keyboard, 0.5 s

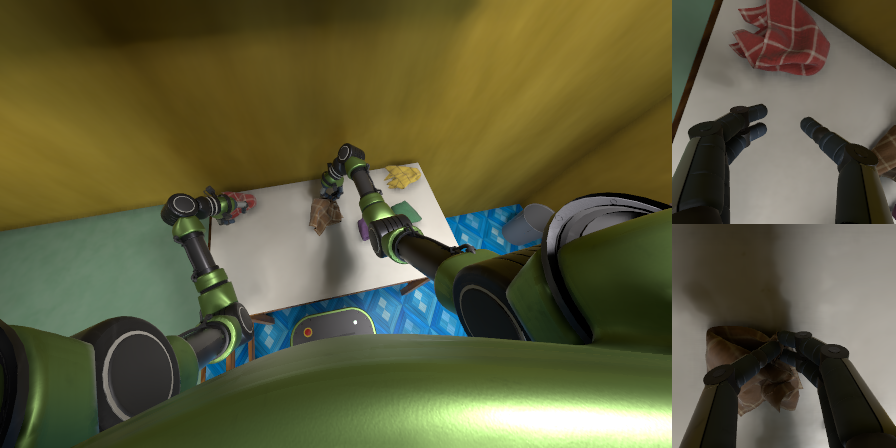R -13 820 553, 1 100 0, 97 -1 25, 0, tips 0 -12 144, 12 2 145, -12 1 145. L -372 736 413, -2 96 29, 85 -14 52, 36, tips 0 27 146, 12 -26 146, -12 -26 147. Base. Head -11 63. Camera 853, 0 89 45, 100 0 0

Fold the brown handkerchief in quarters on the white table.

R> d1 r20 s2
